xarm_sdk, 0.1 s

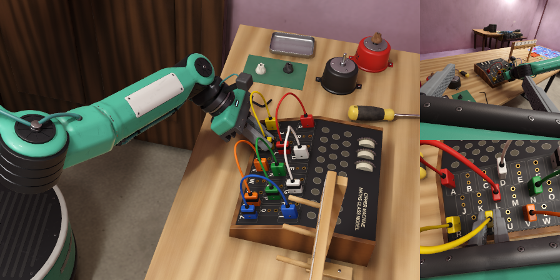R 810 -114 56, 75 -15 -65, -19 -98 0, 11. L 576 319 366, 66 -75 -7, -75 -65 -6, 110. Camera 722 -958 925, -2 69 -72, 100 5 2
right.set_servo_cartesian([810.4, -114.4, 55.9, 179.7, -49.8, -10.9])
right.set_gripper_position(85)
left.set_servo_cartesian([576.0, 318.8, 365.5, -137.6, -84.5, -91.3])
left.set_gripper_position(850)

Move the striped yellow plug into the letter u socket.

right.set_servo_cartesian([809.4, -114.6, 59.2, 179.7, -49.7, -10.9])
right.set_gripper_position(2)
left.set_servo_cartesian([576.1, 318.7, 365.5, -137.0, -84.4, -91.9])
